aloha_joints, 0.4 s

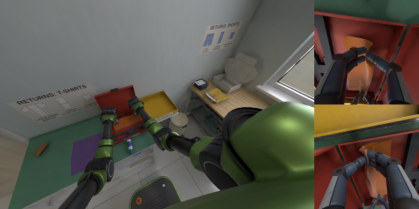R joints -11 32 64 -11 -57 -162, 715 -113 825, -1 0 -100, -100 7 1, 0, tips 0 -8 144, 12 9 146, -12 10 146. L joints -15 31 66 -13 -59 -160, 702 73 826, 0 0 -100, 100 3 0, 0, tips 0 8 143, 12 -9 145, -12 -9 145. Torso joints 612. Base. Camera 107 -34 1615, 59 -29 -75, -43 -90 0
[-0.268, 0.536, 1.149, -0.228, -1.022, -2.789, 0.00, 0.000, 0.008, 0.143, 0.012, -0.009, 0.145, -0.012, -0.009, 0.145, -0.197, 0.552, 1.120, -0.198, -1.003, -2.827, 0.00, 0.000, -0.008, 0.144, 0.012, 0.009, 0.146, -0.012, 0.010, 0.146, 0.612, 0.000, 0.000, 0.000]

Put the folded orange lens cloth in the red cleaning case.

[-0.266, 0.545, 1.117, -0.236, -1.003, -2.775, 0.00, 0.000, 0.003, 0.141, 0.012, -0.005, 0.144, -0.012, -0.004, 0.143, -0.196, 0.553, 1.102, -0.200, -0.980, -2.824, 0.00, 0.000, -0.002, 0.141, 0.012, 0.003, 0.144, -0.012, 0.004, 0.143, 0.612, 0.000, 0.000, 0.000]
